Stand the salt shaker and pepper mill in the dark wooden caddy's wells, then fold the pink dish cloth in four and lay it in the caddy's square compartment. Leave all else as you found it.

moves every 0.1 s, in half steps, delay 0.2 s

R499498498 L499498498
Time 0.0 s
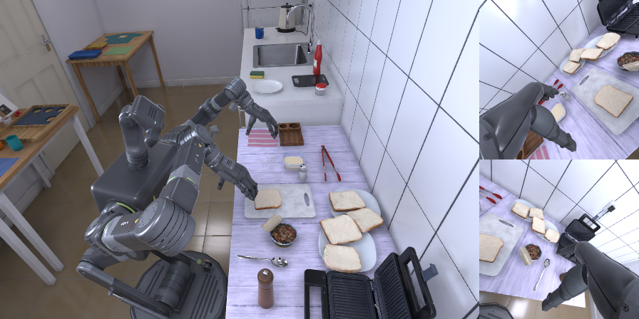C539 R487666413500600500596500473096t515488623i521606624m504606625r487607622l472604602e453620340 L512673501500600500404500527096t515512623i521394624m504394625r487393622l472396602e452672558

hold
L501498497
L505500497498502501500
L511504495497504502500e507506496
L516508495497504502500e508514497
L520510495496506500500e509510495
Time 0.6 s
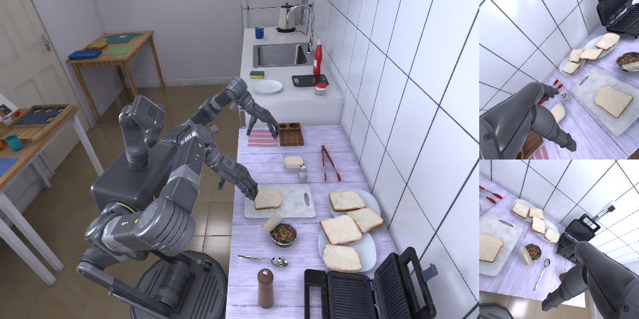C539 R487666413500600500596500473096t515488623i521606624m504606625r487607622l472604602e453619340 L514674500499600498404499529096t515512623i521394624m504394625r487393622l472396602e452672558

L526514493494506501500e508514497
L531512493492506503500e511512495
L534518491493508504500e518510491
L539518490494508501500e518512491
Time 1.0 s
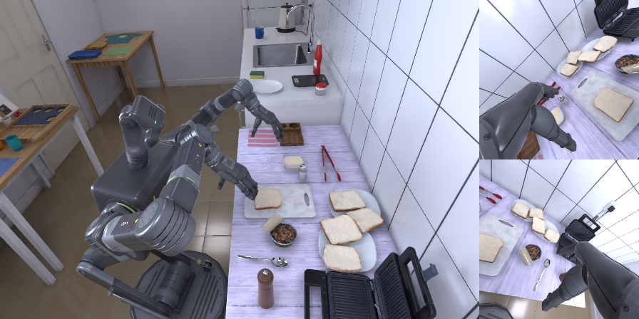C539 R487667413500600500596500473096t515488623i521606624m504606625r487607622l472604602e453620340 L519677499497600494405499532096t515512623i521394624m504394625r487393622l472396602e454674557

R496500498 L543524490494508501500e518512491
L545528489494508501500e518508491
L548528489496510500500e518504491
L548532489497508499500e518502491
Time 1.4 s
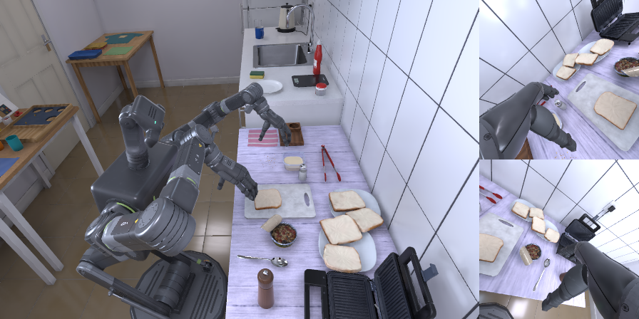C539 R487666413500600500596500473096t515488623i521606624m504606625r487607622l472604602e453619340 L529684497494599490408498539096t515512623i521394624m504394625r487393622l472396602e458675555

L550532490497508499500e518500491
L550532493499508498500e518498491
L548534494501506497500e516496492
L545534496502506496500e516492492
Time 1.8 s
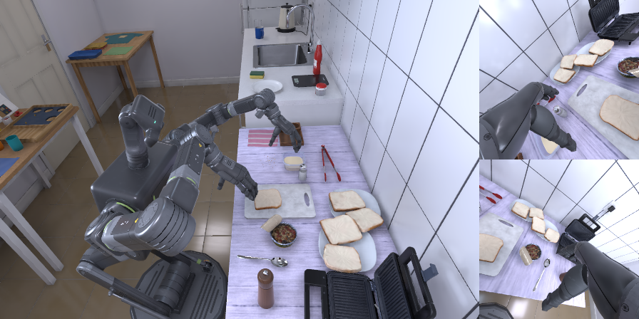C539 R487666413500600500596500473096t515488623i521606624m504606625r487607622l472604602e453619340 L539690496493599489410499545096t515512623i521394624m504394625r487393622l472396602e463676552

L544532499502506496500e515490493
L542530503504504495500e516488492
L538528505506504494500e515488493
L534524505506504494500e514492492
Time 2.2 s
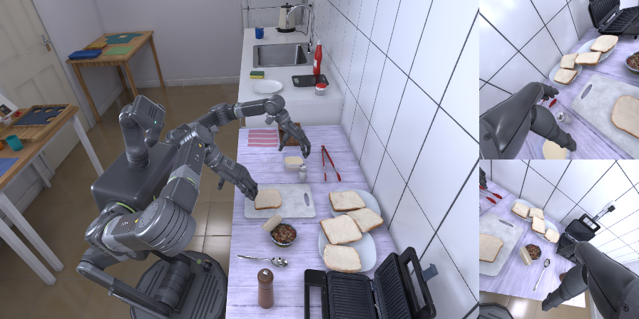C539 R487666413500600500596500473096t515488623i521606624m504606625r487607622l472604602e453620340 L549698496495599491412500548096t515512623i521394624m504394625r487393622l472396602e467674550

L530522507507502496500e512490493
L527520509507502496500e510488494
L523516511507502496500e507492496
L520510509507500496500e507492496
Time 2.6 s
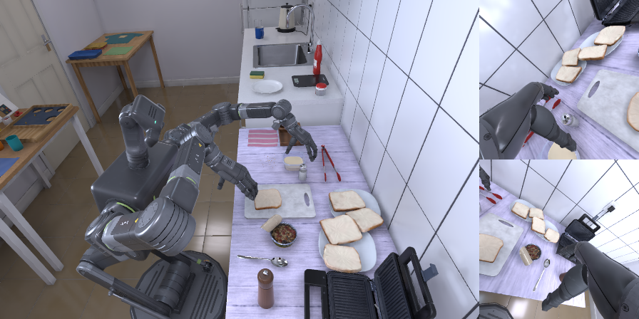C539 R487666413500600500596500473096t515488623i521606624m504606625r487607622l472604602e453619340 L557704498498600496414500550096t515512623i521394624m504394625r487393622l472396602e470672549

L514508508505500497500e503494498
L508504505503500498500e502496499
L504500502e502496499
L500498500502500499500
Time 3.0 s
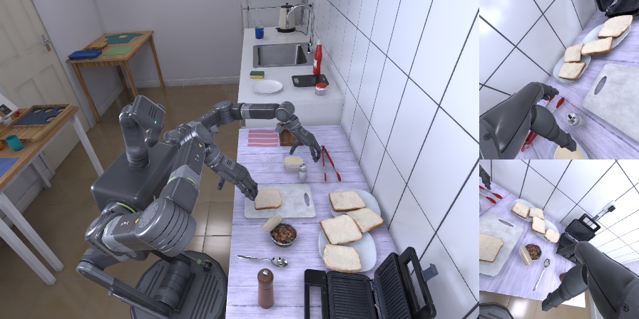C539 R487666413500600500596500473096t515488623i521606624m504606625r487607622l472604602e453619340 L560706500499600499414500550096t515512623i521394624m504394625r487393622l472396602e472670548

hold
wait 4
L496494498
hold
hold
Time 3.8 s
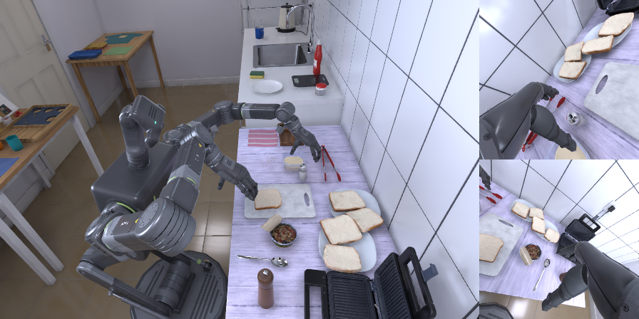C539 R487666413500600500596500473096t515488623i521606624m504606625r487607622l472604602e453619340 L560706500499600500414500551096t515512623i521394624m504394625r487393622l472396602e472670548

L497496499
hold
Rt500501501i500499501m500498500r500498500l500499501 Lt500499500i500501500m500502500r500502500l500501501
R501502490t500507501i500493501m500493500r500493500l500495503 L497502499t500493501i500507501m500507500r500507500l500505503
R504506476500496500500t500511501i500488501m500488500r500488500l500492504 L497510499t500489501i500512501m500512500r500512500l500508504
R513514452500494500500t500515501i500486501m500488500r500488500l501492504 L497514499501502497500t500485501i500514501m500512500r500512500l501508504
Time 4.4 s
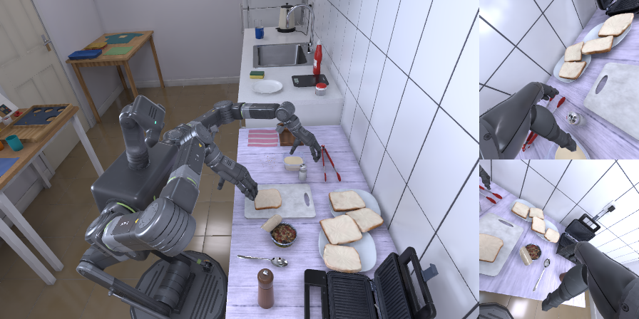C539 R487667412500600500596500473096t515490624i521603625m504604625r488604622l472603603e453620340 L560706500500600500414500550096t515510624i521397625m504396625r488396622l472397603e472670548

R521522431500490500500t500513500i500488500m500488500r500488500l501492504 L498514497t500487500i500512500m500512500r500512500l501508504
R526530413502488499500t500509501i500497500m500498500r500494500 L498508497t500488500i500511500m500512500r500512500l500508503
R530534404502488499500t500502500m500499500r500499500l500501500 Lt500494500i500510500m500512500r500512500l500509502
R530534399500486500500t500502500i500500499m500499500r500498500l500498501 Lt500494500i500505500m500505500r500505500l500507501
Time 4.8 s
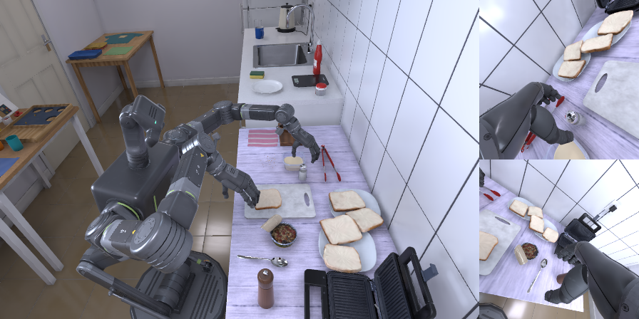C539 R492671399500600500598500480068t515506624i521588626m504590625r488589622l473592608e449628326 L560709500501600500414500551065t515493624i521414625m504412625r488412622l472408608e471671548

R530534399499486498500t501519498i500490500m500493500l500496501e446552425 Lt500496500i500504500m500504500r500504500l500505500
R531534401499486498500t500499500i500499500m500499500r500499500l500499500 Lt500496500l500504500
R529532402500486500500t500496500i500500501m500498500r500499500l500498501 Lt500494500i500504500m500503500
R529534407500488500500i500503500 Lt499500500i500501500m500501500l500501500
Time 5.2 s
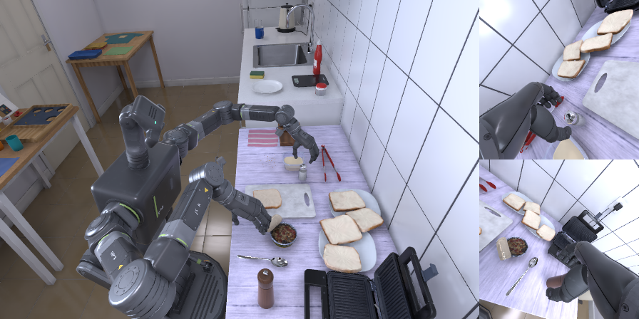C539 R499679378500600500599500490053t516517624i521584625m504587625r488588622l473590609e438639309 L560709500501600500414501551052t515487624i521420626m504420625r488419622l472417609e471670548

R526530413500490500500 Lt499500500i500499500
R518522435500492500500 Lt500501500
R511512458501494497500 Li500499500
R505504478
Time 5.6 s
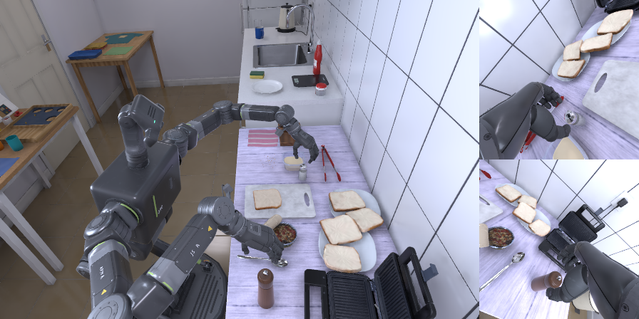C539 R504685361499600500600501498064t515507625i521586626m504587625r488587622l473589609e429649301 L560709500501600500414500551050t515486624i521421626m504421625r488420622l472418609e471670548

hold
hold
hold
hold
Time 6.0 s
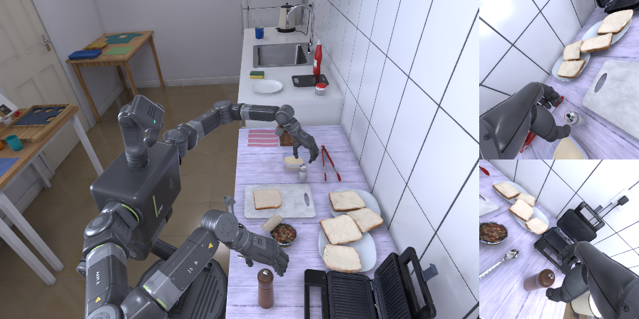C539 R505686358500600500600500499064t515507625i521586626m504587625r488587622l473589609e427650300 L560709500501600500414501551050t515485624i521421626m504421625r488420622l472418609e471670548

hold
R496496498
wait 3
R497506499 L497504499
R498516497498500501500 L497514499
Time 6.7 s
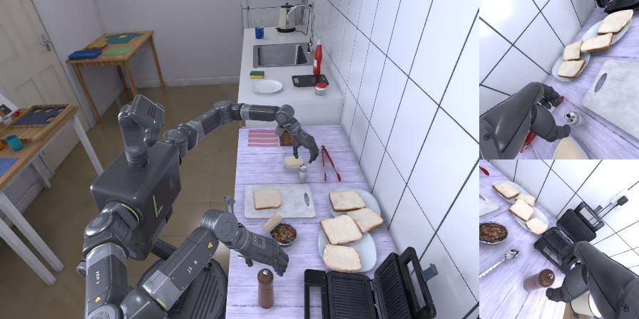C539 R505686358501600500600499499064t515507625i521586626m504587625r488587622l473589609e427650300 L560709500501600500414501551050t515485624i521421626m504421625r488420622l472418609e471670548

R500532496 L498530501501498502500
R500542496 L500540500
R498550497e498514497 L499544498
R499550498 L499540498
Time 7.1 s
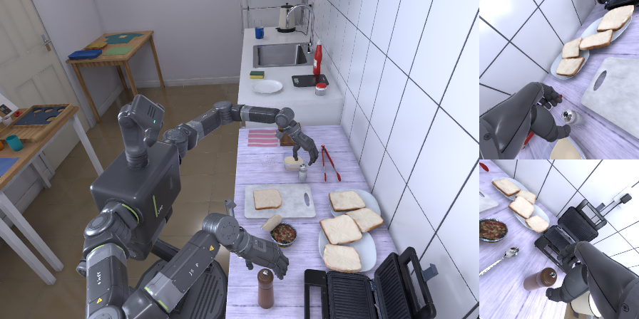C539 R505694357500600500600500499064t515507625i521586626m504587625r488587622l473589609e427653299 L560716500500600500414499550050t515485624i521421626m504421625r488420622l472418609e471672548

R499548498 L497530499
R497542499 L497516499
R497532499
R497518499
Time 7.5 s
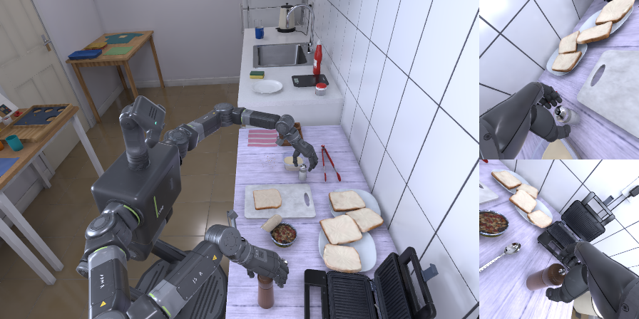C539 R505704357500600500600500499064t515507625i521586626m504587625r488587622l473589609e427656299 L560723500500600500414500550050t515485624i521421626m504421625r488420622l472418609e470674549

R497508499
hold
hold
hold
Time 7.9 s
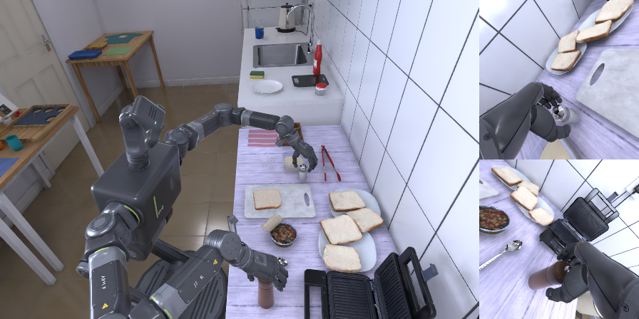C539 R505705357500600500600500499064t515507625i521586626m504587625r488587622l473589609e427658299 L560723500500600500414500550050t515485624i521421626m504421625r488420622l472418609e470674549

Rt500505500i500496500m500495500r500495500l500497500 Lt500495500i500505500m500505500r500505500l500505500
R499498498
Ri500495500m500495500r500495500l500497500 Li500505500m500505500r500505500l500505500
Rt500504500i500495500m500495500r500495500l500497500 Lt500496500i500506500m500505500r500505500l500505500
Rt500504500i500495500m500495500r500495500l500496500 Lt500496500i500506500m500505500r500505500l500505500
Ri500495500m500495500r500495500 Lt500496500i500506500m500505500r500505500l500505500
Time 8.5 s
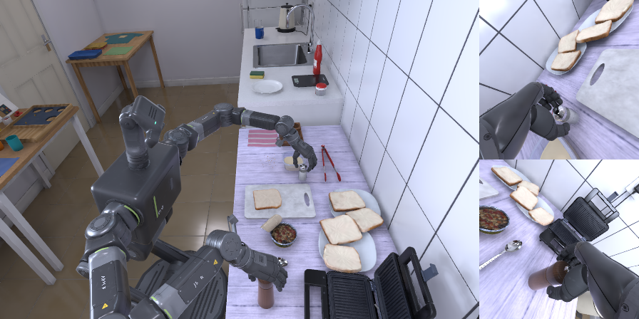C539 R505705357500600500600500499055t515512625i521582626m504581625r488582622l473585610e427658299 L560723500500600500414500550040t515481624i521426626m504426625r488425622l472423609e470674549

Rt500504500i500495500m500495500r500495500l500497500 Lt500496500i500506500m500505500r500505500l500505500
Rt500504500i500495500m500495500r500495500l500497500 Lt500496500i500506500m500505500r500505500l500505500
Rt500504500i500494500m500495500r500495500l500497500 Lt500500499i500501500m500505500r500505500l500505500
Rt499500500i500494500m500499500r500495500l500497500 Lt500493498i500505498m500502499r500507500l500506500
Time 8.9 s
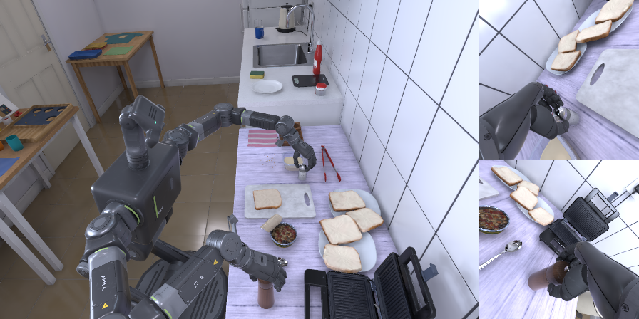C539 R505705357500600500600500499044t515516625i521575626m504575626r488575622l473580610e427658299 L560723500500600500414500550030t515477625i521433626m504432626r488432622l472430609e470674549

Rt500506499i500497499m500498499r500495500l500494500 Lt502480495i500511497m500504498r500505500
Rt501520496i500492498m500495498l500492500 Lt503469490i499516495m500506497
Rt503533491i499486496m500492497 Lm500507497
Rt503534489i499483495m500490497 Lt502471490i499518494m500509497r500501500l500501500
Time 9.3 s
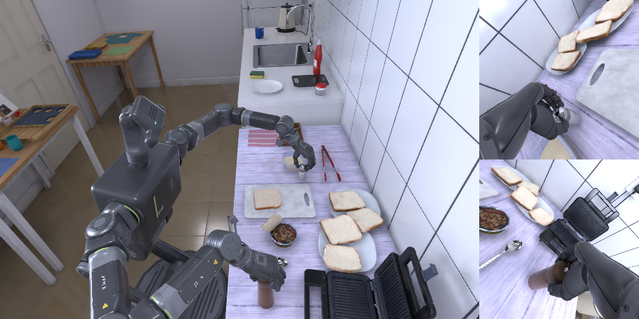C539 R505705357500600500600500499041t515517625i521572625m504573625r488569622l473575610e427658299 L560723500500600500414500550026t515475624i522434625m504433625r488439622l472436609e470674549

R497492499t503533490i499480495m500488497r500499500l500498500 L499494498m501510496
R497482499m501487497r500498500 L499486498t503471490i499519494
R499464498 L499470498m501511496
R500446500500498500500 L496452498t503470489i499519493
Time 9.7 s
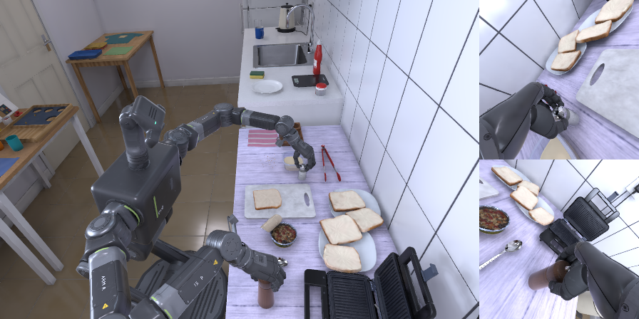C539 R505705357500600500600500499038t516521624i521573625m503574625r488568622l473570610e427657299 L560722500500600500414500550025t515474624i522434626m504433625r488440622l472437609e470674549

R504426502500494500500 L496436490t503469488i499520493
R509412506500490500500e508464509 L495428477
R517402513500486500500e517456516 L493426458
R528400518503480501500e528458523 L491430440
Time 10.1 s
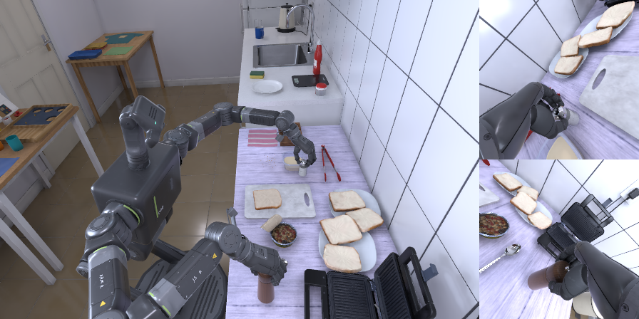C539 R506693358500600500600500502038t516521624i521573625m504574626r488566622l473569610e428652300 L560712499500600500414500550025t515473624i522434626m504433625r488440622l472437609e472672548

R540410527503480501500e542466530 L490442424
R554430537500484500500e556468541 L489458410e522492482
R568458550499490498500e569474554 L486476401
R582480557e577482563 L485490396
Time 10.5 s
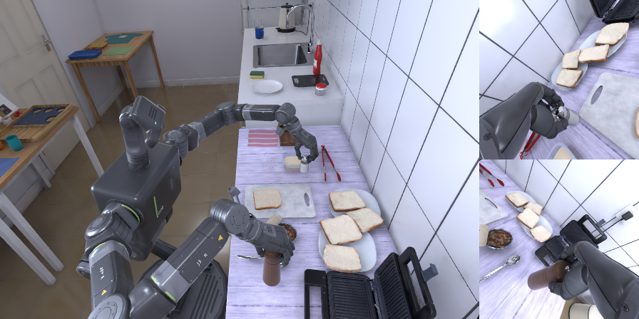C539 R514674363499600501599501515038t516521624i521573626m504574626r488566622l473569610e436644306 L558699485500600500414500550025t515473624i522434626m504432625r488440622l472437609e478669543

R592492561e579488571 L488494392
R593496563e578492581 L485496392497502499500
R587498561e569498582 L483498393
R582496557e565500587 L484494390
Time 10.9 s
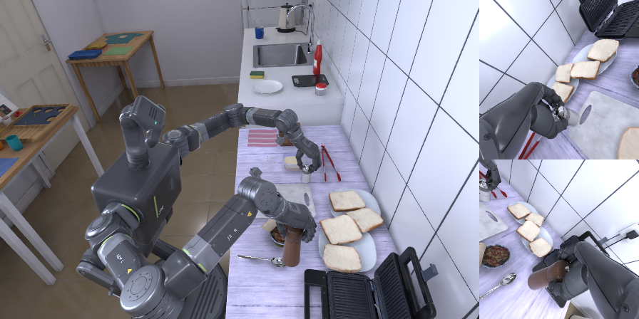C539 R534670377499600500598501518038t516521624i521573626m504574626r488566622l473569610e452641321 L555698461500600500414500551025t515473624i522434626m504432625r488440622l472437609e487669533

R566498546e547502572 L485494392
R545498531e534504554 L485496392
R526500515e517502532 L485498396
R509496504 L486494405
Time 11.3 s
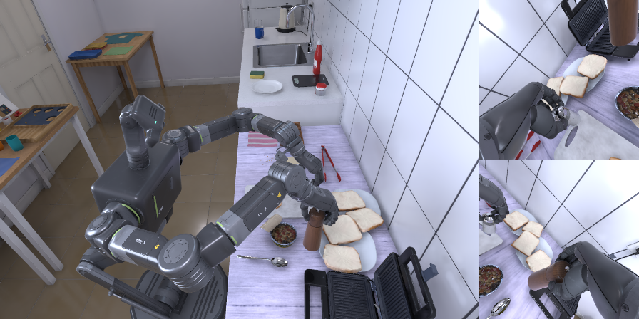C539 R549670387499600500598501518038t516521624i521573626m504574626r488566622l473569610e463641337 L553698438500600499414500551025t515473624i522434626m504432625r488440622l472437609e497669519

L489494425t504469489i498520493
L490498450
L495498473
hold
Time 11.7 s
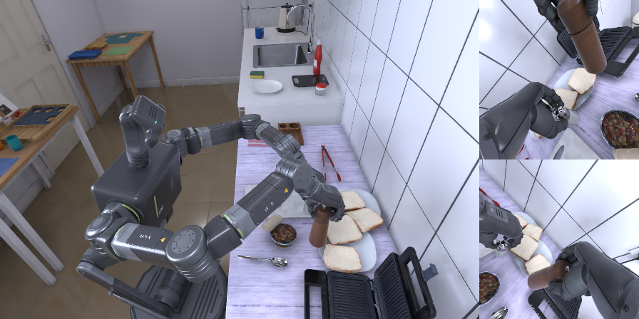C539 R550670387500600500598500518038t516521624i521573626m504574626r488566622l473569610e464640338 L551698422500600500414500551025t515473624i521434626m504433625r488440622l472437609e502668507

hold
hold
hold
B500501500
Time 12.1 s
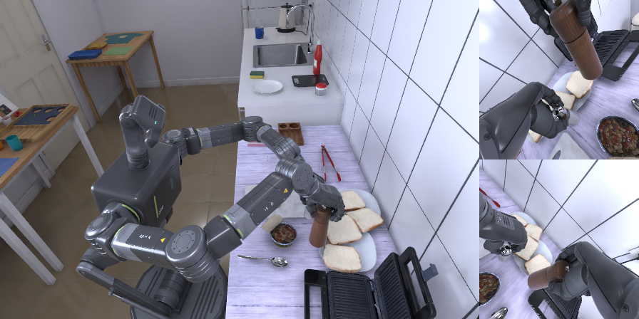C539 R550670388500600500598500518038t516521624i521573626m504574626r488566622l473569610e464640338 L551698421500600499414500551025t515473624i521434626m504433625r488440622l472437609e502668506

B499505501
B498512502
R498496504500498500500 B497518502
B496524503
